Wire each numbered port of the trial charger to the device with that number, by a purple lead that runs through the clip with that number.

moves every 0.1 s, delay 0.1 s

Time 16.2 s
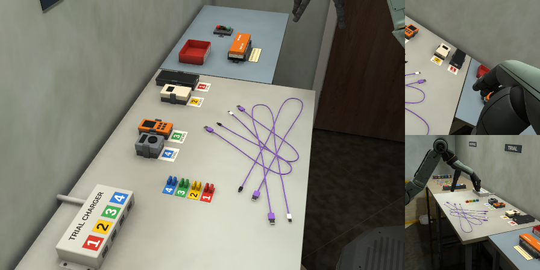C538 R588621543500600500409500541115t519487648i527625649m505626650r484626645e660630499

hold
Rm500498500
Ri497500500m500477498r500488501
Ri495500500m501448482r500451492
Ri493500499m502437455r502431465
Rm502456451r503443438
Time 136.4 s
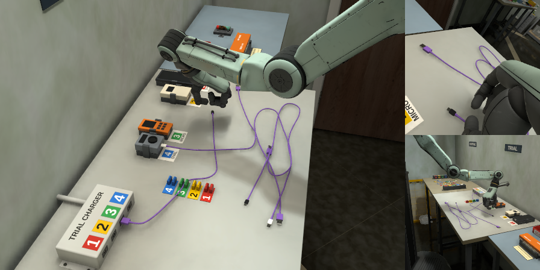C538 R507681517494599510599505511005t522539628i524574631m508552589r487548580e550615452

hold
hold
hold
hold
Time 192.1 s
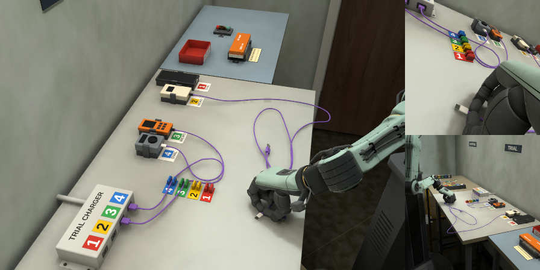C538 R538694417488599498436493577000t522546628i525563630m508554576r487551568e635633451

R500480504t501507497i501494497m500500499
R499472506t501505498i501496498
R499467508i501497498
R496463511500500501500i501496498m500500501
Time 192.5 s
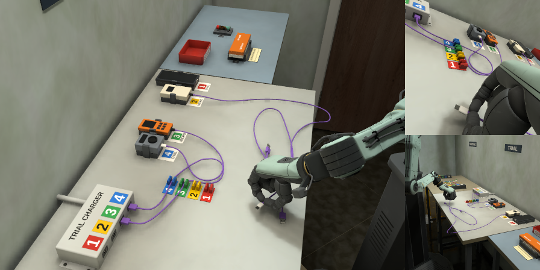C538 R538685419488599498436494577000t522546628i525563631m508554575r487551568e636632451

R492459515
R487455519t501506497i501495497
R482453524500501500500t501507497i501494497
R478454528500503500500i501493496m500500499
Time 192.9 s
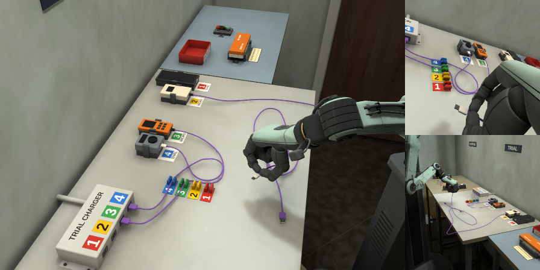C538 R534666426487599497436494577000t523546628i526563631m508554576r487551568e638632447

R475457531501503500500t501508496i501492496
R473466534501504500500
R472476537501506501500
R470482541501507501500t501509496i502492495
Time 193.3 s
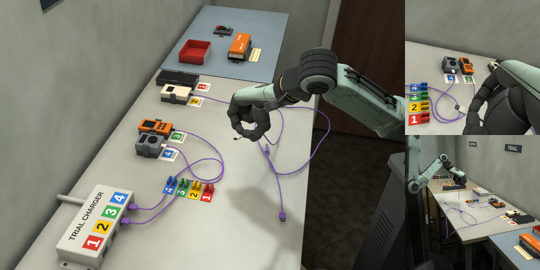C538 R523649441487599498440494580000t522547629i525563631m508554575r487551568e628636434

R468485545501508500500
R466488549501510500500
R468492552501511500500
R475498555501513500500
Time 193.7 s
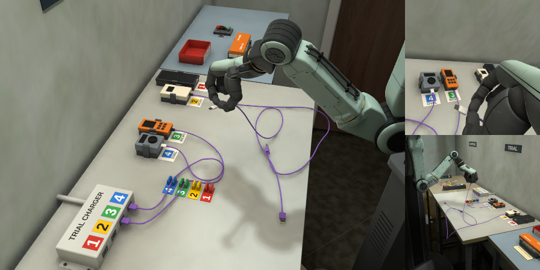C538 R509642461487599499451494587000t523547629i526564631m508554575r487551568e608638431

R485506558501514501500
R494512559501515501500
R499516559501516500500
R500518559502517500500
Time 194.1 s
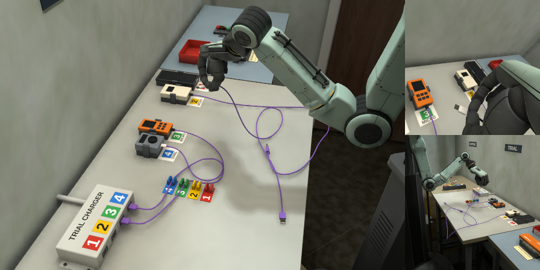C538 R504645487487599502470495595000t523547629i526564631m508554575r487551568e594637435

R500519559502517501500
R500520557501516500500
R502521554501515500500
R504523549502513499500
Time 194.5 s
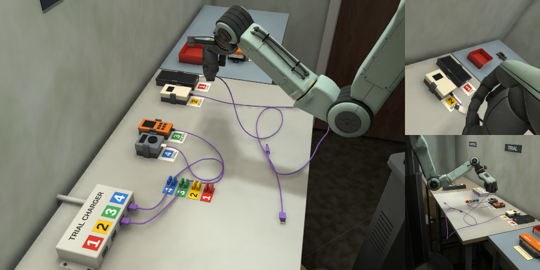C538 R504653513488599505494494600000t523547629i526564631m508554575r487551568e587635442

R506524543502512499500
R506525539502511499500
R507526536502510498500
R507527535502509498500
